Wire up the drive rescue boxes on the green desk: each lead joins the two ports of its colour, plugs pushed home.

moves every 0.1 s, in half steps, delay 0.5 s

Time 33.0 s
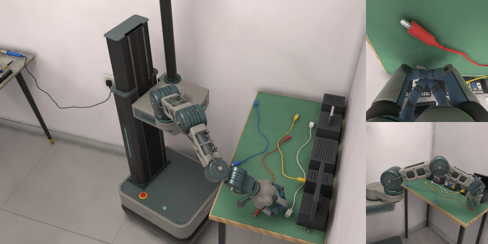C542 R579838504571570503546450573001t500490654i509500652m500510653r491500653e495763547

R500490493498562501500t500515491i478500486m500478486r522500486e545470555
R503492493498562501500t500522486i468500477m500468476r532500476e554478551
R503494493501562502500t500516489i475500482m500474481r525500481
R502492492500562500500t500510495i484500490m500483489r517500489
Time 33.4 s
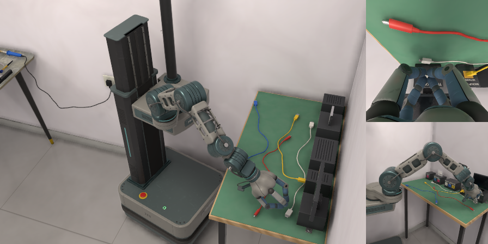C542 R579832502565570470574449543010t500485656i514500655m500514655r487500655e497744563

R503492493498562501500t500504498i492500496m500491495r508500495
R506494494498560501500t500498501i501500501m500500499r499500500
R503496493498558501500t500495502i505500502m500504502r495500502
R501496495500550500500
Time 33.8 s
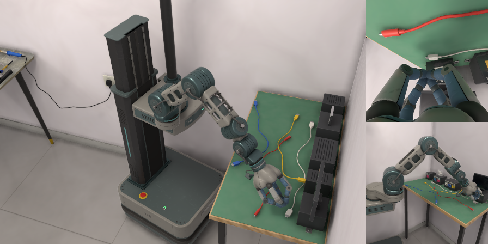C542 R578830499546570445586449507001t500490653i509500652m500510653r491500653e506739573

R503498498501538502500t500498501r498500501
R502500499501522502500t500510495i486500492m500486492r514500492
Rt500519489i472500482m500472481r528500481
Rt500521486i470500477m500469476r530500477
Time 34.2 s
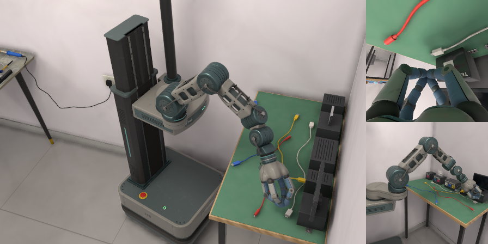C542 R577828497523569432582449475006t500487655i511500654m500512654r489500654e517740578

Rt500513492i480500486m500478485r521500486
R503500501500500500500t500507496i488500492m500487491r512500492
Rt500501500i497500498m500495497r504500498
Rt500500501i513500503m500496498r503500499
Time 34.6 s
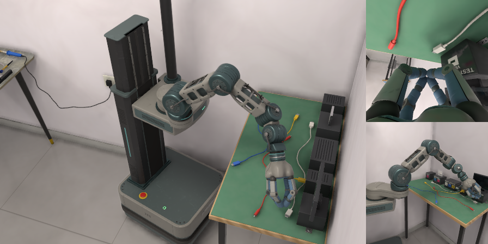C542 R577827497506570429575449457003t500489654i510500653m500511654r490500653e528744581

Rt500501500i510500501m500495498r504500498
Ri517500506m500494498r506500498
Rt500503499i517500505m500493498
Ri516500504
Ri515500503m500493497
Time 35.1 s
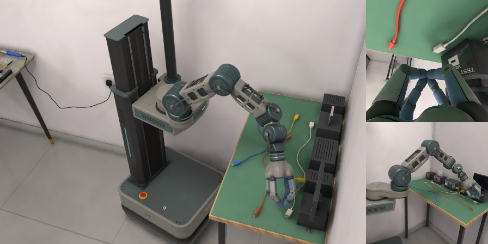C542 R577827497506570429575449457004t500488654i510500653m500511654r490500653e529745581

Ri515500502r507500497
Rt500503499i514500501
Ri513500500
Ri512500500m500492497
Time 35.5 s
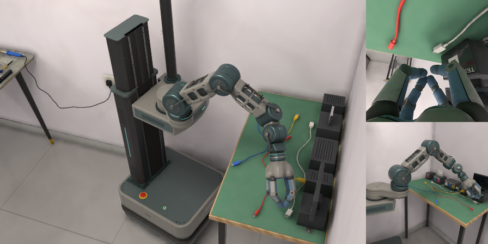C542 R577827497506570429575449457003t500488655i529500658m500511655r490500654e529745581

Ri512500500
Ri512500499m500492496r508500497
Ri511500499
Ri510500498
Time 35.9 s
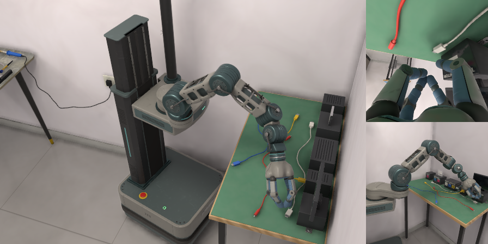C542 R577827497506570429575449457003t500488655i546500661m500511655r490500655e529745581

R503506498i510500498
R509512495i508500498
R510516494
R510516494i502500499
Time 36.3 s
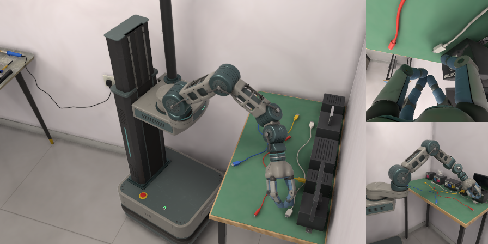C542 R577827497506570429575449457003t500488656i559500660m500510656r490500655e529745581

R506510494
hold
hold
R503502501
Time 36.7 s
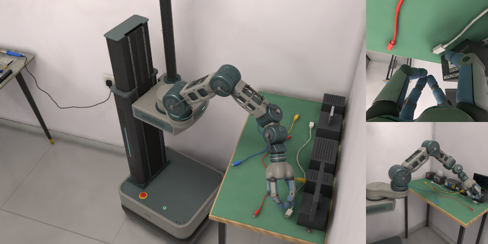C542 R578829496506570429575449457003t500488656i570500658m500510656r490500656e530746580

R505508497
R505512497
R503512498
R502512499
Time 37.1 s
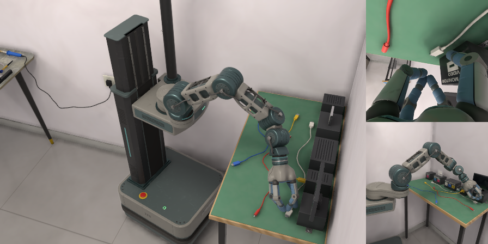C542 R580831495506570429575449457003t500488656i572500657m500510656r490500656e531748579

R497510499
R489506502
R479502504
R469502507i501500500
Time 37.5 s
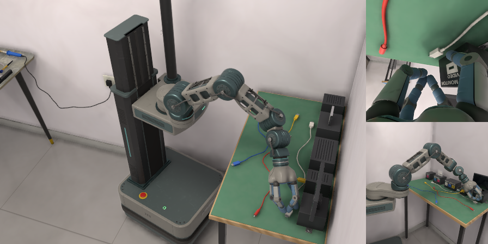C542 R580833495506570429575449457003t500488656i572500657m500510656r490500656e533749579

R464500506
R459500506
R459502506i502500501
R459500506
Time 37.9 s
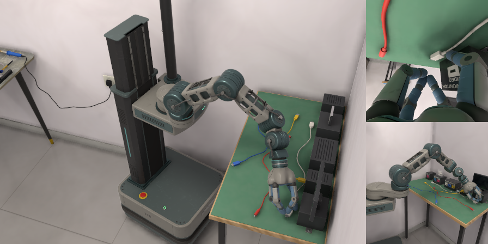C542 R578834495506570428574449457003t500488656i572500657m500510656r490500656e532749579

R464500506i501500500
R477494505
R492486507i499500499
R515474517498498501500
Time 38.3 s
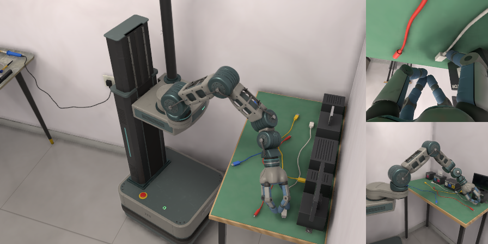C542 R571834496506570428574449457003t500488656i572500657m500510656r490500656e528746579

R534470529498496501500
R545474540500494500500
R544484541500494500500
R527492528500496500500
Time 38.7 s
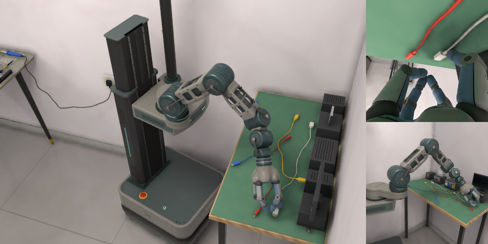C542 R565833497507570429574449457003t500488656i573500658m500510656r490500656e523742579

hold
hold
hold
hold
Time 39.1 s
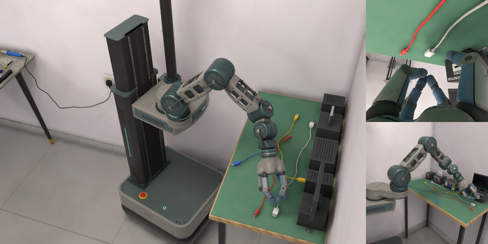C542 R573828505509569429576449460003t500488656i572500657m500510656r490500656e524739585

Rt500487501i484500501m500506500r494500500
hold
Rt500486502i486500501m500506500r494500500
Ri488500500m500507500r493500500
Ri489500501m500508501r492500501
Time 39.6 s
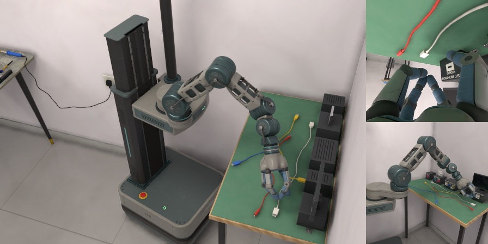C542 R575828507510569429576449461003t500488656i572500657m500510656r490500656e525739585

Ri489500500m500509501r491500501
Ri489500501m500508502r491500502
Ri489500500m500506501
Ri489500500
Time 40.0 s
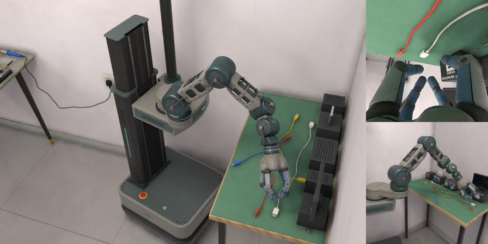C542 R574828506510569429576449461025t500473657i555500658m500517656r483500656e525739585

Ri488500499
Ri490500499r499500500
Ri493500499
hold
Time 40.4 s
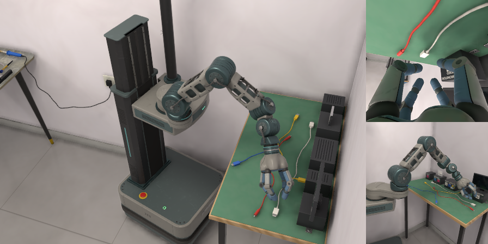C542 R574828506510569429576449461035t500472658i544500659m500526657r474500657e525739585

R502500499500504500500m500499500r501500500
R502500499503512501500
R503500498504522500500
R503500498505534501500
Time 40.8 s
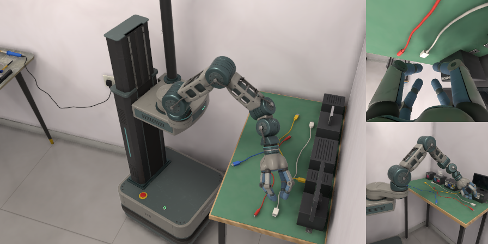C542 R574828506510569429576449461037t500472658i531500658m500528658r472500658e525739585

R505500497505542501500
R505500497504544500500
R503500498504540500500
R502500499504530500500
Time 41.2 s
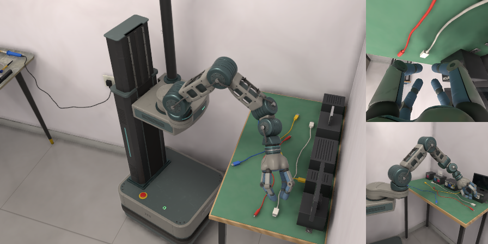C542 R575828506505570429574450456037t500472658i529500658m500528657r472500658e526740585

R500500500502518499500
hold
R500500500500502500500
hold
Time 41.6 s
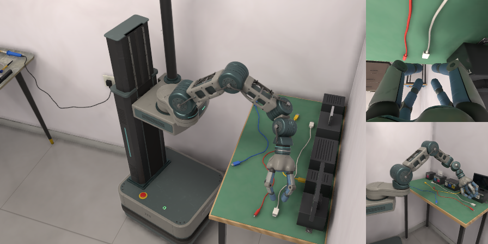C542 R575828506485573433557452434037t500472658i528500658m500528657r473500658e537746586

hold
hold
hold
hold
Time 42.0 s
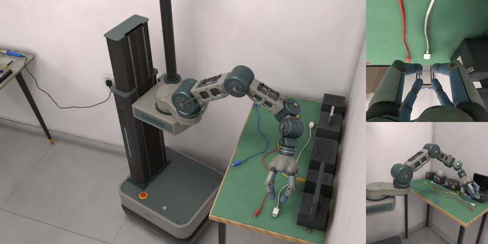C542 R575828506478574437549453427037t500472658i528500658m500528657r473500658e543751585

R497512495
R496524489
R492538484
R494544483e500532481
R494542487500502500500e503528486
R497534490e504522491
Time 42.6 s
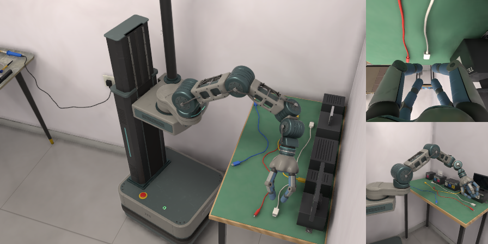C542 R575828506478574437549453427037t500472658i528500658m500528657r473500658e544751585

R500522496
R498514497
hold
hold
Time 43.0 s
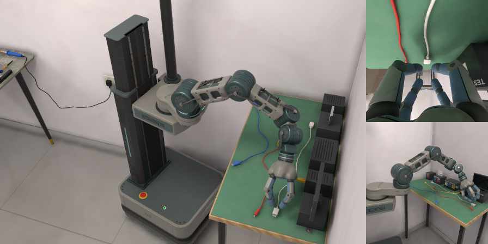C542 R574836502477574437549453427037t500472658i528500658m500528657r473500658e544757582

R500502500
hold
hold
R500504500t500505500i495500500m500495500r505500500
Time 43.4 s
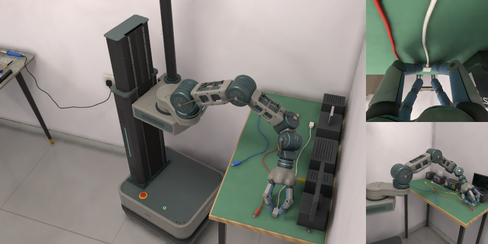C542 R573840501477574437548453426036t500472658i528500658m500528657r473500658e545759581

R500506500
R500506500t500501500i498500500m500495500r506500500
R500508500t500498500i501500500m500495500r505500500
Rt500506498i492500497m500493497r507500497
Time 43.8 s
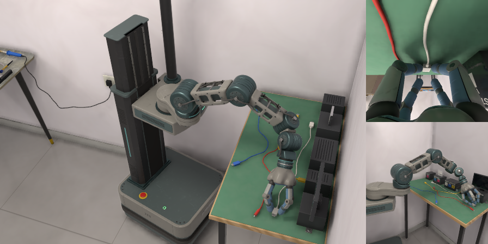C542 R573840501477574437548453426036t500473658i528500658m500528657r473500658e545759581

R500508500t500511496i484500493m500486493r513500493
Rt500515493i478500489m500482489r518500489
Ri479500490m500487492r513500492
Rt500513494m500493496
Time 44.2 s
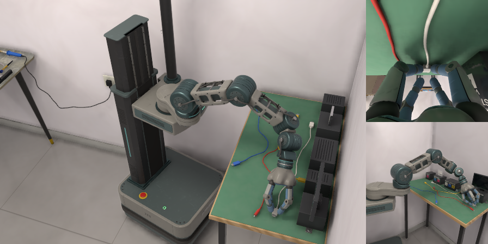C542 R573841501477574437548452427028t500475658i525500658m500523658r478500658e545759581

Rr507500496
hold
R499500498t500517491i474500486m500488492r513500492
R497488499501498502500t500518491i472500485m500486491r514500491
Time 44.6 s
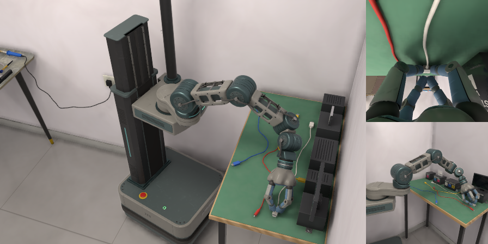C542 R573841501477574437548452427013t500478657i523500657m500510651r490500651e545759581

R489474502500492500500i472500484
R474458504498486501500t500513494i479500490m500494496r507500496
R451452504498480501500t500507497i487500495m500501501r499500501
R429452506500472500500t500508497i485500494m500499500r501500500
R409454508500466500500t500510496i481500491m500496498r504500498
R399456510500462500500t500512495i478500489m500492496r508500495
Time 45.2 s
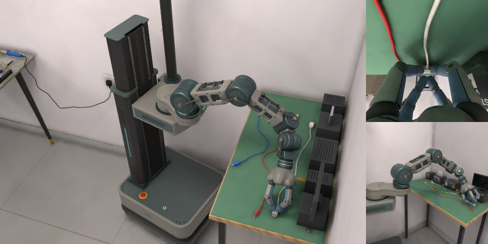C542 R573840501478574437550453427012t500478656i523500657m500510651r491500651e544759581

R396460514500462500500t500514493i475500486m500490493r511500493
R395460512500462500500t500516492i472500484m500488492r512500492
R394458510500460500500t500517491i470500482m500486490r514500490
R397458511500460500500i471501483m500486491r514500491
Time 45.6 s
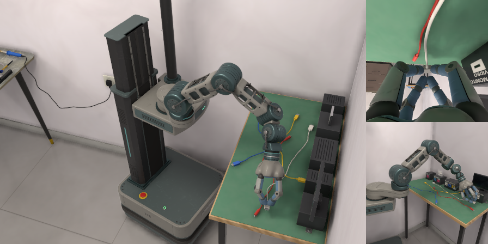C542 R559829503491573433564452440014t500478657i524500657m500511652r489500652e524740582

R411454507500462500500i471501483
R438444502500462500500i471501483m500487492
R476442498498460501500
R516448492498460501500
